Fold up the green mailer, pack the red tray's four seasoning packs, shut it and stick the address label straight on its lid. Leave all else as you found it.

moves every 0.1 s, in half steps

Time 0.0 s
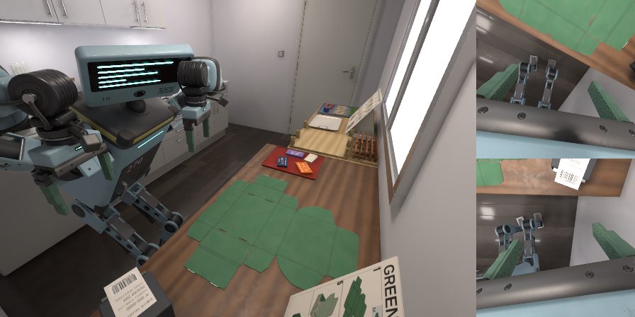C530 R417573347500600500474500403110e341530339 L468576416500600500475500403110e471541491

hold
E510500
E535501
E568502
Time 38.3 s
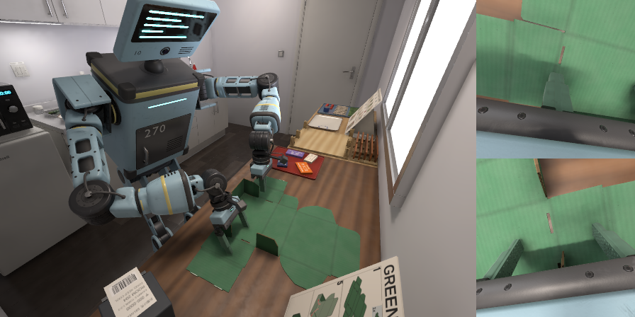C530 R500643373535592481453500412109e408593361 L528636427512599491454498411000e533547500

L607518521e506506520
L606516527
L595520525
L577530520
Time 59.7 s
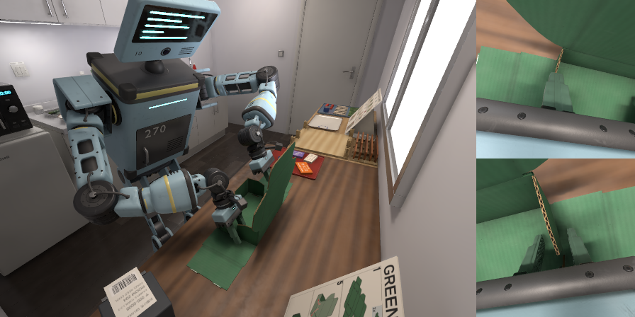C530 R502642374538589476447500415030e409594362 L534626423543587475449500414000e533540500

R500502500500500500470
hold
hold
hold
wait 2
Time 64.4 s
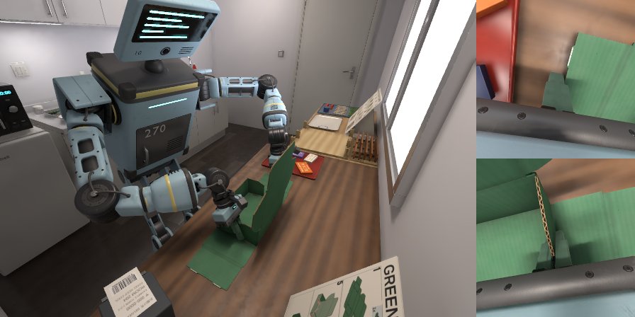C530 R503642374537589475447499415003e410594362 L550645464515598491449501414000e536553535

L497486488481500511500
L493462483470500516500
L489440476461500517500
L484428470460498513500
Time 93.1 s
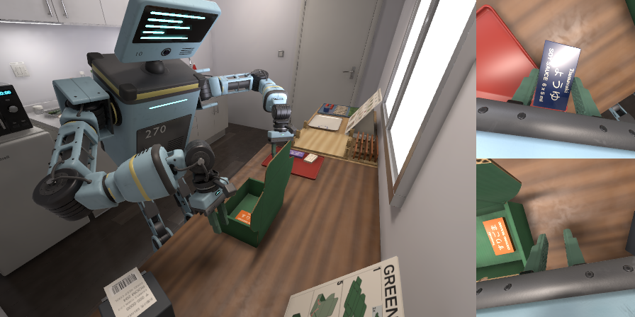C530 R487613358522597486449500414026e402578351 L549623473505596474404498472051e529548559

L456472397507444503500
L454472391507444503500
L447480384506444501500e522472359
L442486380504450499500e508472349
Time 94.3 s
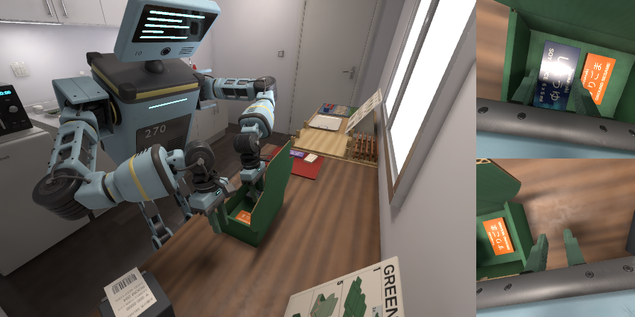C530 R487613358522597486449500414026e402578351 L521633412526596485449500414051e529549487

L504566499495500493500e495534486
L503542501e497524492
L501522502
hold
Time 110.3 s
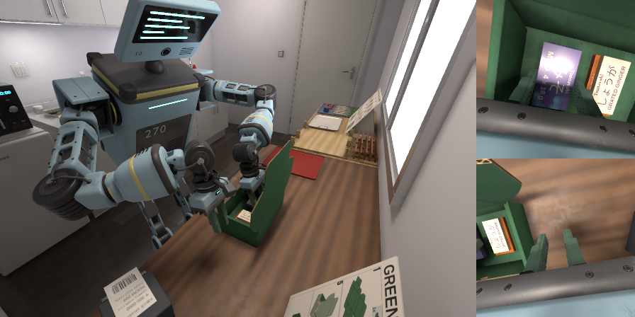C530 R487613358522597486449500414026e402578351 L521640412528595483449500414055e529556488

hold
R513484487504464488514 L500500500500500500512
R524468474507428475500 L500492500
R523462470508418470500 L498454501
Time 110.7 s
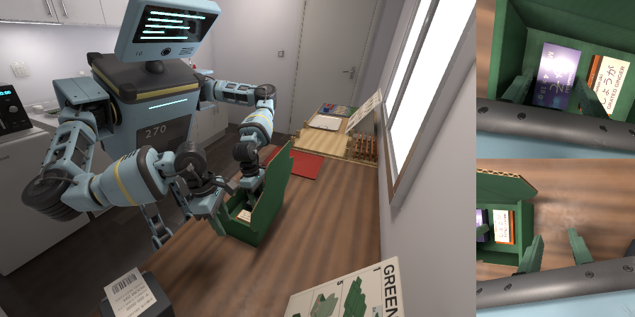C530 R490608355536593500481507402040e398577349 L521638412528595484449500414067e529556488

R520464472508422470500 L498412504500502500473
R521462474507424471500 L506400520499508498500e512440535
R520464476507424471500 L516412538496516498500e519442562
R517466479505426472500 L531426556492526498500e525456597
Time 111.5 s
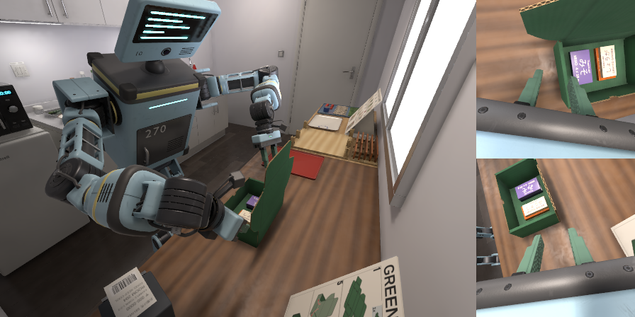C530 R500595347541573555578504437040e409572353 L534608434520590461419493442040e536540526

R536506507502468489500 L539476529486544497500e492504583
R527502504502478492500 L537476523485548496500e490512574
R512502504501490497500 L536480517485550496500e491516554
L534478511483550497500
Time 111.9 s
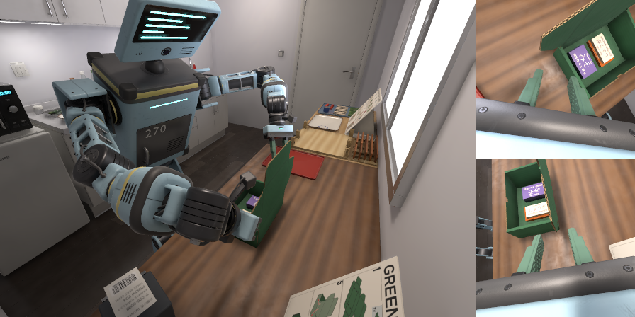C530 R504596348536570561586500449040e422566359 L543603438505584446403491476040e534542542

L533478509483550497500
L534476508483552497500e497544524
L534478508483554497500e501556509
L536480510482554495500e504554492
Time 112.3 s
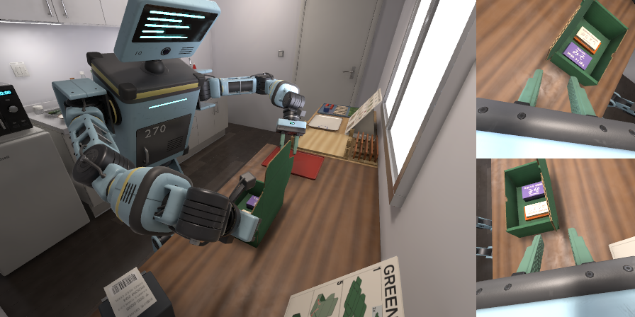C530 R504596348536571561586500448040e422566359 L551598441484577438402492516040e534551547

L532486490481556494500e510544464
L531494460481560494500
L519504458487546495500
L507504478493520497500
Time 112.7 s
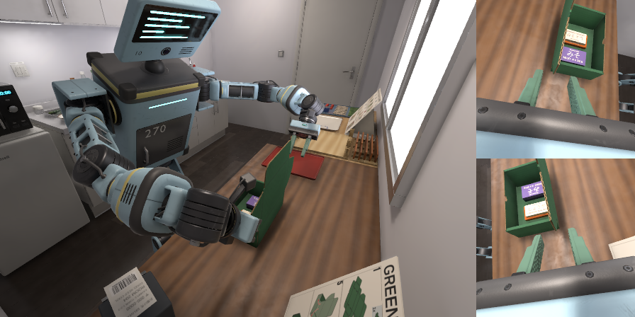C530 R504596348536571561586500448040e422566359 L556597434464571439414499551040e536559535

hold
L499500503
hold
hold
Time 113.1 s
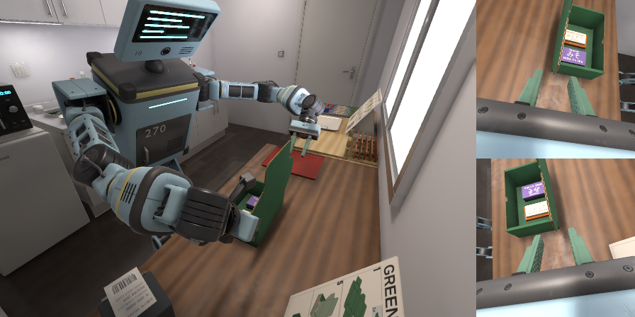C530 R504596348536571561586500448040e422566359 L556597435464571439414500551040e536559534

hold
R499500498 L502500499
hold
hold
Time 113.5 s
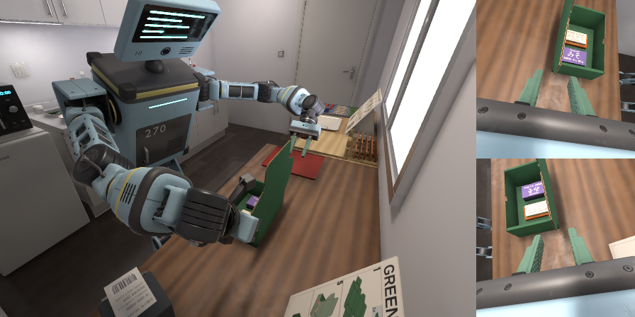C530 R504596348536571561586500448040e422566359 L556597434464571439414500551040e536559534

R502502503 L498504497
R510518518500502500500 L490520485500498500500
R517536532 L482536471
R522544539500502500500 L477544463500498500500
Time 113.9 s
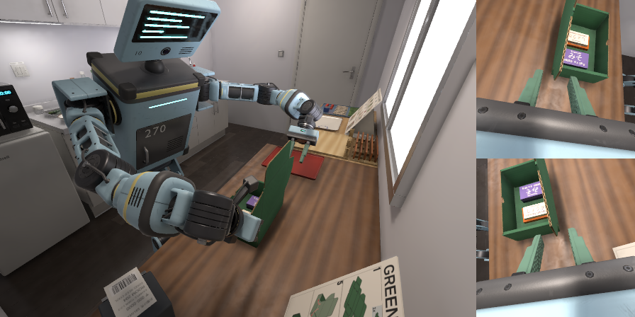C530 R507601352537571560585500447040e421570359 L553603430465571439413500550040e536561532

R520540537 L478540464500498500500
R511524524 L486526480
L495508493
R500500500
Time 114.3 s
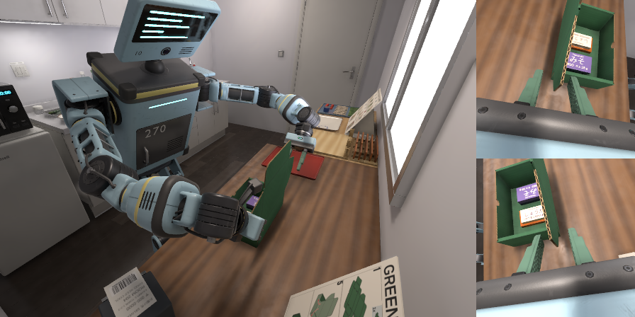C530 R509605356537571560585500447040e421574361 L551607426465571439413500549040e536564529

R500502500500500500460 L500500500500500500460
hold
hold
hold
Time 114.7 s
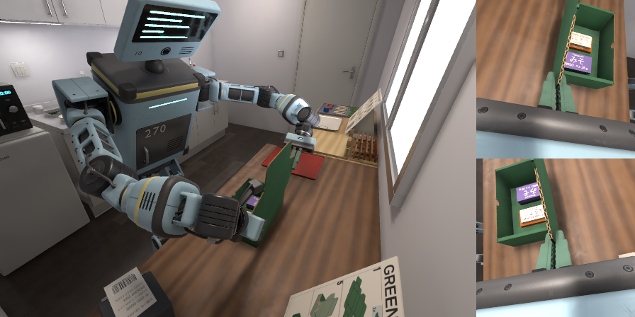C530 R509606356537571560585500447003e421574361 L551607426465571439413500550003e536564529

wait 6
R500498500 L501498502
hold
hold
R500500500
hold
R498500501500504500500 L498500501500496500500
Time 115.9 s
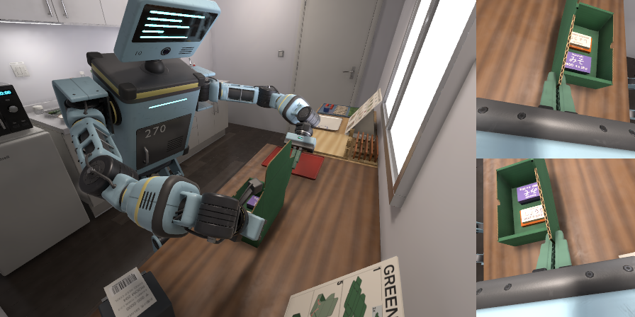C530 R509605356537571560585500447002e421574361 L551607426465571439413500549002e536564529

R493500505499516498500 L493500505500484500500
R487498509499530498500 L486500507500470500500e498484543
R484498511500536500500 L480500509502464499500e497476548
R485498513500538500500e429528474 L478502507503462501500e496472539
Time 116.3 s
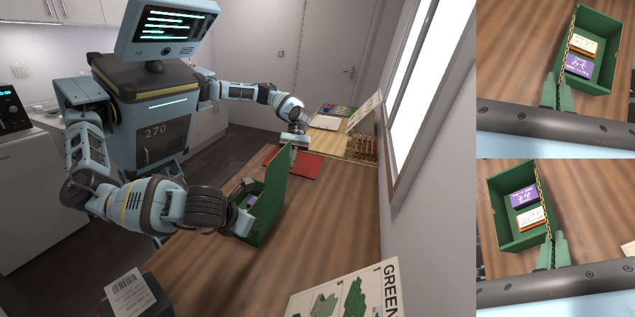C530 R507606358548571551573500432002e409581356 L548607427478571433405501532002e536561537

R487498513500540500500e432520479 L482502505503458501500e497470531
R489496515502542499500e440516483 L482502505503458501500e496470522
R490496517502542499500 L482502502503458501500
R492496517502540499500 L481504501503460501500e499494506
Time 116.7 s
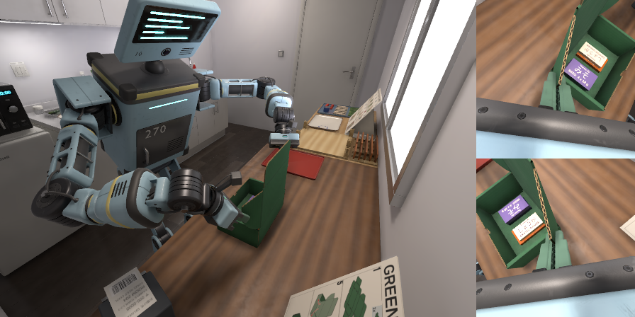C530 R504606362562571534548500412002e396585352 L544607428500570429400501500002e535555542

R494498516502540499500e473520504 L482504498501460502500e499516498
R495498518502540499500e485536513 L483504497501460502500e502530492
R495498521502546499500e495546521 L481504494503454501500e503546476
R498498526502556499500e506542523 L476504490503444501500e504556453
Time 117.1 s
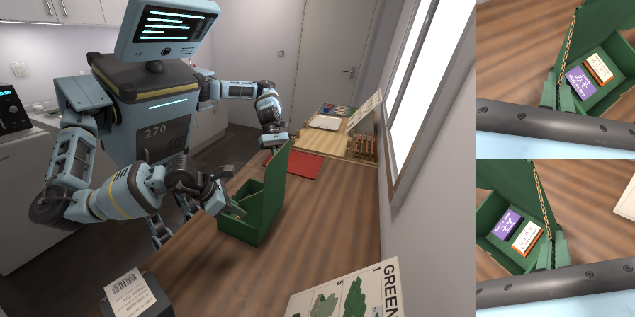C530 R502606366569571511517499401002e392592354 L540607428523570433405500468002e535561541

R500498529502562499500 L477504487503436501500e506546428
R504498531502566499500 L478502481501432502500
R509498530502570499500 L480502478502430499500
R512498528502568499500 L481502476502432499500
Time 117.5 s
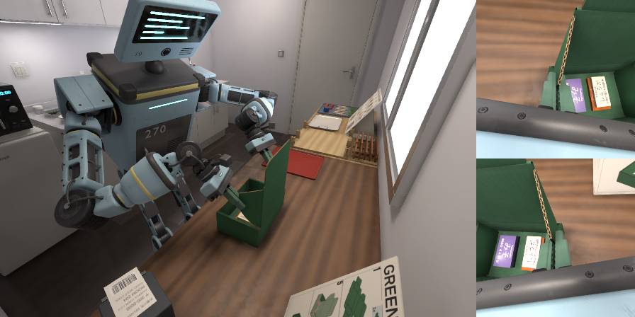C530 R503606372566571476467499406003e401598361 L534607424552571452433500426002e536569521

R510500525502556496500 L485504481499444496500
R502502521498536489500 L486506490496464491500e486512434
R493508515493516483500 L486512500491484484500
R485512510487502475500 L485518510487498475500
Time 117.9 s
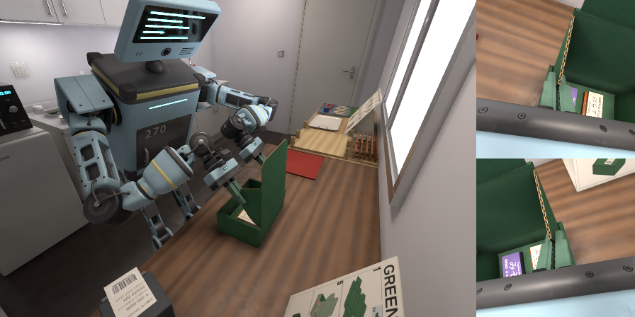C530 R504607376561565455440500420002e408603368 L531608421568565466457498410002e533573506

R481518508482492471500 L486524515486506469500
R480518506480488470500e432522489 L489526515487510467500
R482520505482488474500 L490526514490508468500
R486516507484492477500 L492522513492506474500
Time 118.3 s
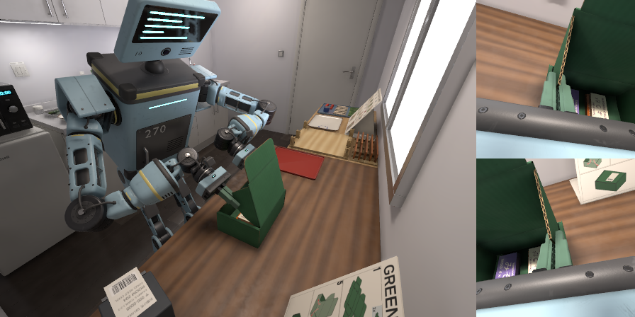C530 R500611377576543452447500415002e394609366 L528612424578542455451498413002e532579509

R490512507489496484500 L494518509495504482500
L497512507499500491500
hold
R500500500
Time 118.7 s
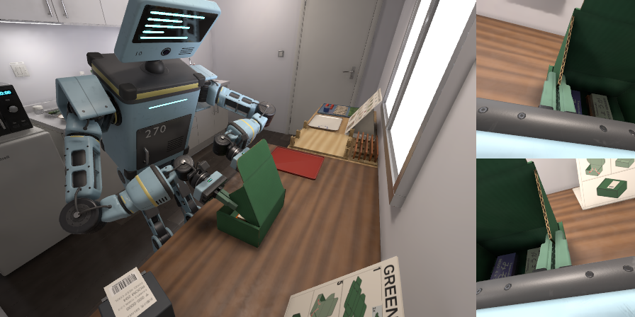C530 R499613378580534451448499415002e390611367 L527613425581534452449499414002e531581510

hold
L500506500503498498523
Le500496493
hold
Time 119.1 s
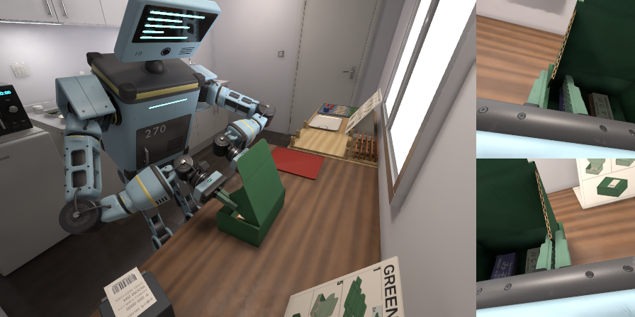C530 R499613378580535451448500414002e390611367 L527614425581534452449500414025e531581509

hold
L492506510
L469512529503500501500
L463508552507506503540e504504527
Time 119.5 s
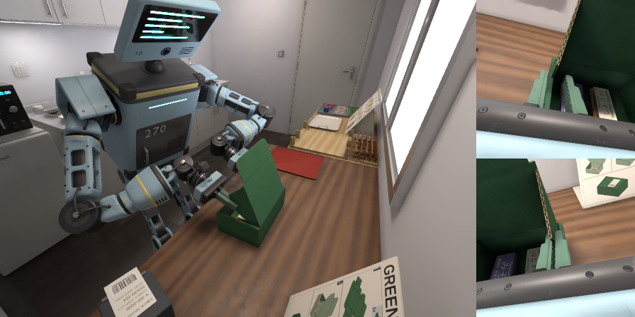C530 R499613378580535451448500414002e390610367 L522616429580535452449502414027e531582509

L495488571515522504540e526452584
L527470581522536507540e531410641
L532460565528548510500e516392661
L525454541534558511500e491390654
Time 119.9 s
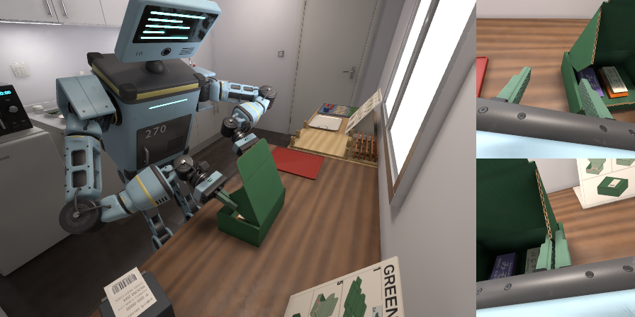C530 R499613378580535451448500414002e390611367 L527609444562549439425513435075e535566535

L520452522534558511500
L518456505527550511500
L519462492523542509500
L521462488522540507500
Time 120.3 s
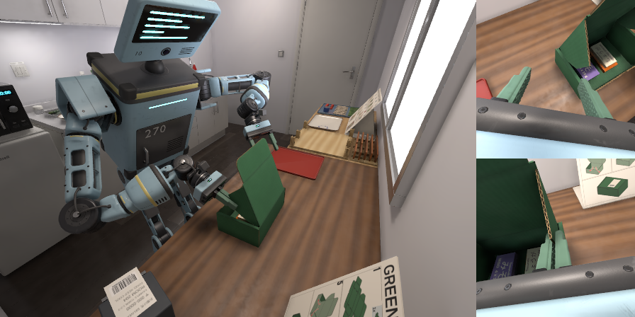C530 R499613378580535451448500414002e390611367 L531600445534566433406517470075e531550555

L521464485523538509500
L522466475523538509500
L522466465522540507500e512466460
L523464463522540507500e515480448
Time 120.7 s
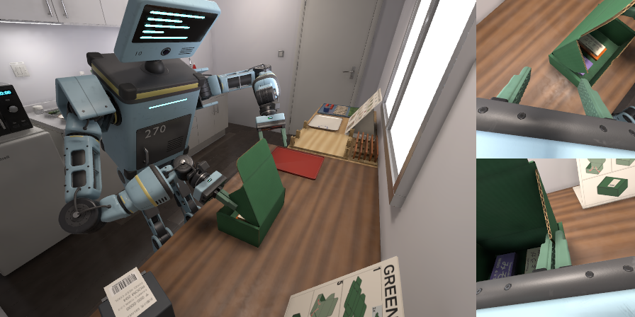C530 R499613378580535451448500414002e390611367 L536592439511578438401515501075e531541551

L523464463525540507500e517488433
L523462460526544509500e518494417
L524460457526548509500e517494404
L522460454526548509500e509488389
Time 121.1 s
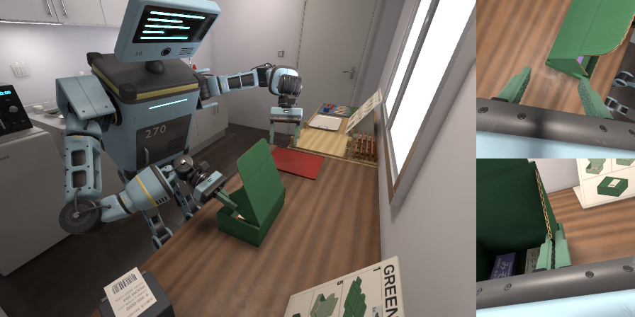C530 R499613378580535451448499414002e390611367 L542584430487588455407504536075e535539533

L499468435519534506500e500480384
L471478408508518502500e491480388
L452498397e485488394
L444502398501500497495e480494404
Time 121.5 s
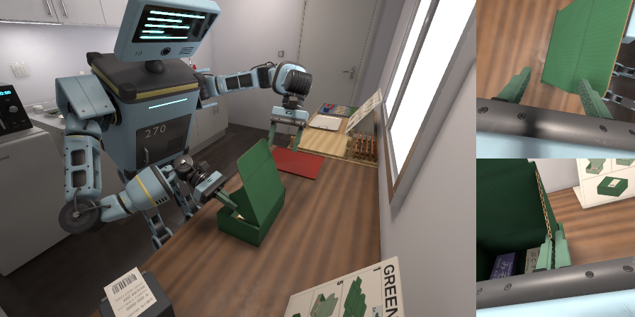C530 R499613378580535451448499414002e390611367 L535580410480591463412499548074e534536508

L449506440e487494449
L457516493500500500489
L463520520502500506500
L465532524506498513486
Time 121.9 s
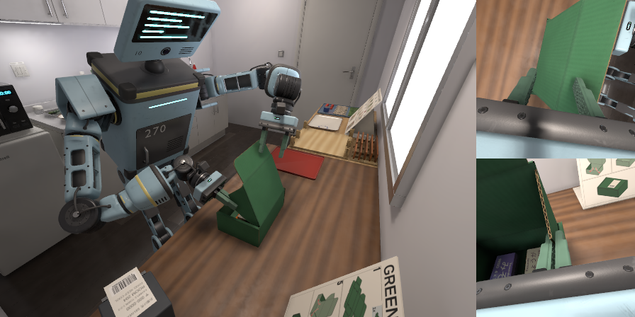C530 R498613378580535451448499414002e390610367 L525583407477591464412496547051e533536503

L470540516510500518500
L477548513511500519500
L487548506511500519500
L502542499510500518500
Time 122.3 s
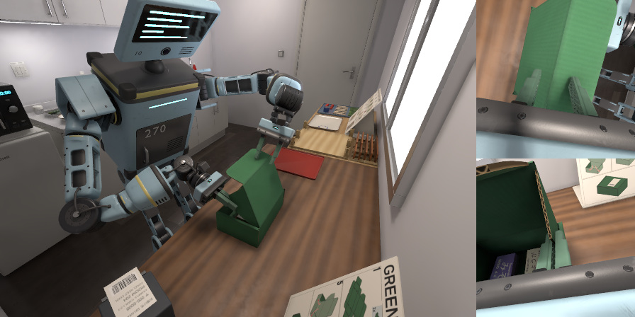C530 R499613378580536451448499415002e390611367 L521590409464589471414480546045e533541502

L505540497506500513500e499522484
R500496500 L503542498503500505500
L504540499497500492500
L506538498492500481500
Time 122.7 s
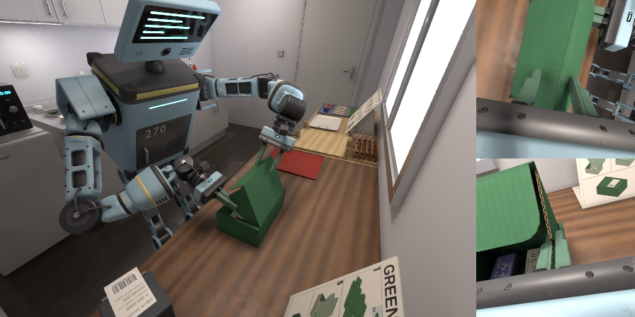C530 R499613378580535451448499415002e390611367 L522597409463588472414479547045e533545500

L511540498491500480500
L514538495490498482500
L511528495494498487500
hold
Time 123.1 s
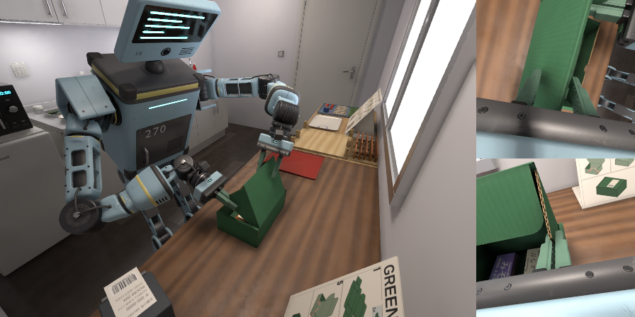C530 R499613378580535451448499415002e390611367 L524602408472590467412490547045e534546503

hold
hold
R501498502501498497520 L501506502
hold
R500500500499500498500
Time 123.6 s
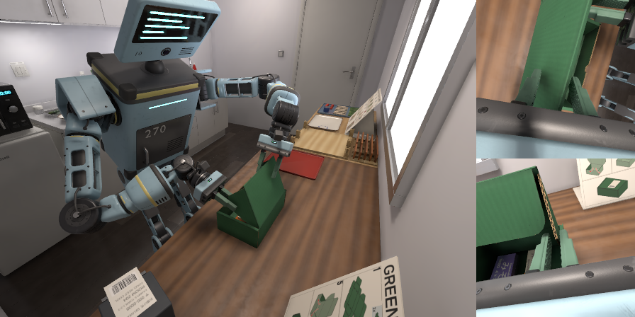C530 R499612378580535451448499414022e390611367 L524603408472590467412490547045e534546503

hold
R497504499
R471508508
R440514515496500501500
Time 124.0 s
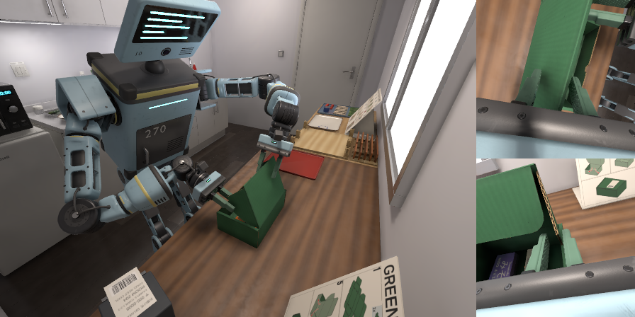C530 R496613379580534451448499414022e388611367 L524603408472590467412490547045e534546503

R418506483486496505500e420482472
R410492443476492507512e395446446
R406486426462488512500 L495512503495502489500
R409488434451484517500 L486522507487504475500
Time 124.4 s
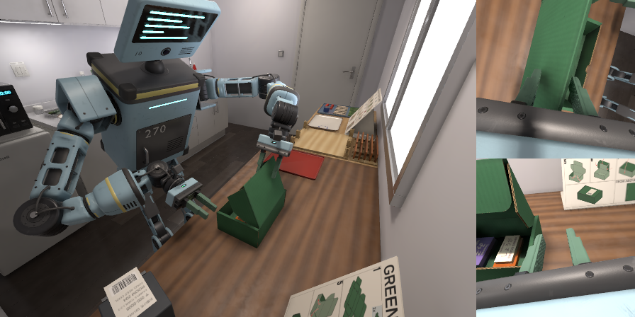C530 R477613370581530450454480414034e366602358 L523603408475590465412494547045e534546504

R412490439446482517500 L479532515482504464500e504478531
R412492442445482518500 L472544519478502457500e501468526
R421494448448484516500 L472548519477500460500e500478517
R433496456456486513500 L475546517480500463500
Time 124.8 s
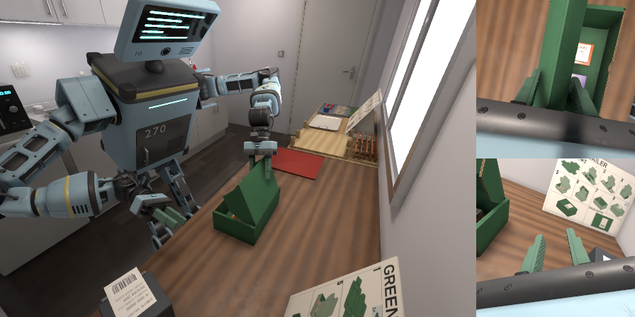C530 R457610357584520450470441425034e342583354 L519609410503586450417530546045e535540510

R440496459460486513500 L479550515482502466500
R436498456457486515500 L482558512483502468500
R428496452452484516500 L487560509483502468500
R426496449452484516500 L487550509495502493500
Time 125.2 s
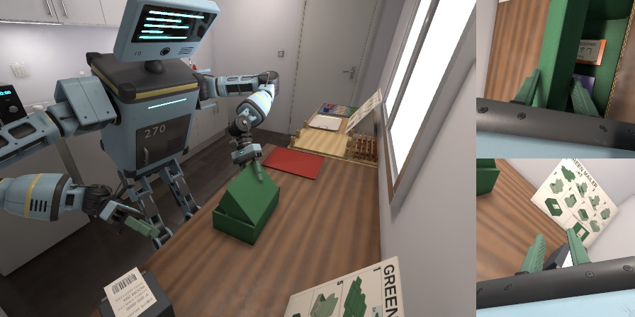C530 R442609348588514454485416447034e328566357 L514615413528573437431560539048e536548509

R423498448451484517500 L481526511516502530500
R419496449448482516500 L480502514527500547506
R415494447444482517500 L476498514529500550500
R430498458454484514500 L474506515529500550518e500500500
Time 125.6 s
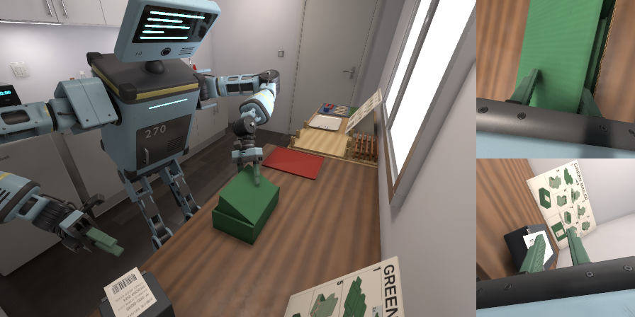C530 R424608336592509462503401484034e321548362 L510618415506586449418533547054e535543510

R466498479478492507500 L476512514528500548500
R494500495 L479518512524500546503
L484524509522500543500
L487532506522502536500
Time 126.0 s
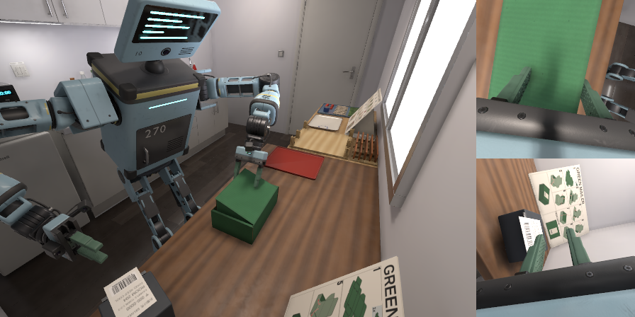C530 R419607334593508464506400493034e320544363 L506619417478590463413498549076e536548510

R502502499500500500500 L491542504518502526500
L497540502512500518500
L495534503510500515500
hold
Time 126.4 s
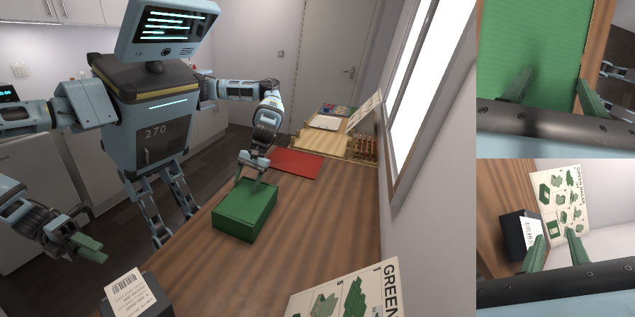C530 R419608334593508464506400493034e320545363 L506623418468590469414486548069e536553508

R498500501 L500500500500500500500
L502502499
L502502499
hold
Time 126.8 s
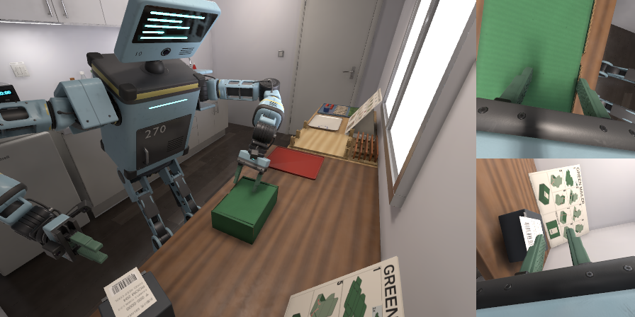C530 R419608334593508464506400493034e320545363 L506623418469590469414486548070e536553508

hold
R508534497 L509472492499500496460
R514568493 L521446481497500488460
R518578490 L532450466491498472460
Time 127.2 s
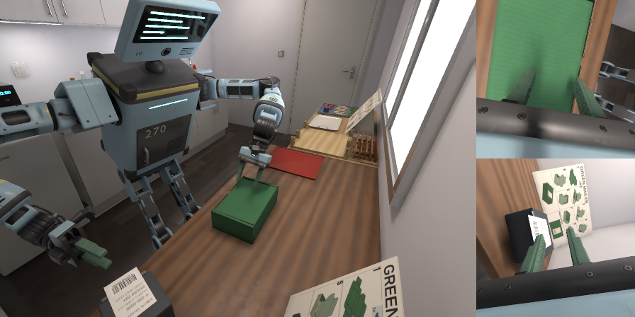C530 R421615333593508464506400493034e322552361 L508617416472590468413491549052e535549507

R519570492 L543466453487496456460e488444472
R523544491 L548470446484494448462
R528518488 L545472449486494451500
R533504487 L526484470491496470500
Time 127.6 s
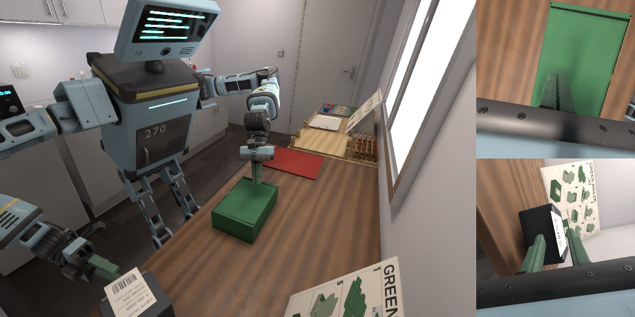C530 R426625331593508464506400494034e325563358 L517610405506590458414526544000e532539500

R529502490500500500466 L509494489
R517500493
hold
hold
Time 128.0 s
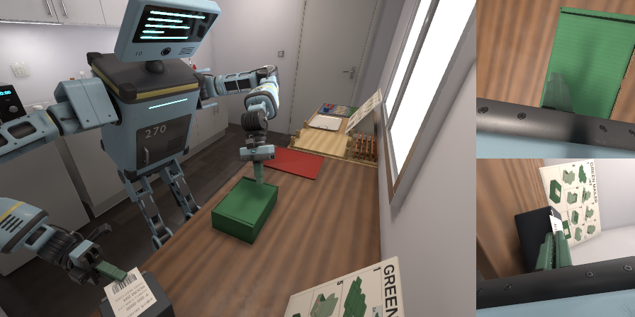C530 R430625329593507464505400494001e327566358 L519609403510589456415531543000e532538499

hold
hold
hold
R498474501
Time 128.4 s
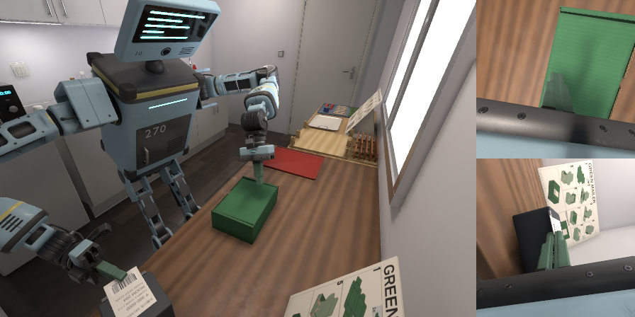C530 R430624329593507464505400494000e327566358 L519609403510589456415531543000e532538499

R500442507
R521436534501498502500
R549452564501494502500 L499500503
R573476586500490500500
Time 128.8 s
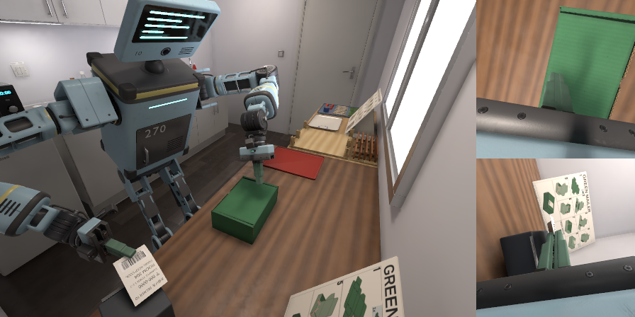C530 R438612339594509467507400493000e325560358 L518609404510589456415531543000e532538499

R587492598499488498500
R590498603500488500500
R590496606500488500500e557582488
R590498606500488500500e570584489
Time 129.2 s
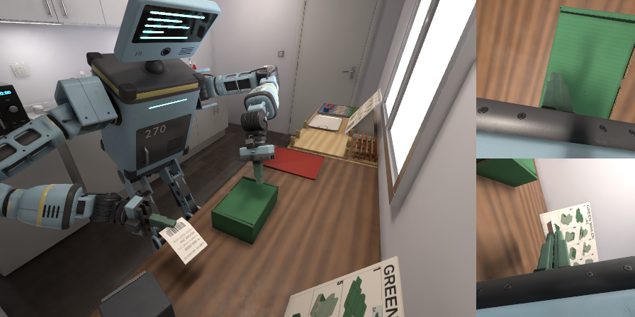C530 R458612362597509476507400494000e335576356 L519609404510589456415531543000e532538499

R591498605500488500500e583586494
R590500603500488500500e594582499
R590498606500488500500
R590500606500490500500
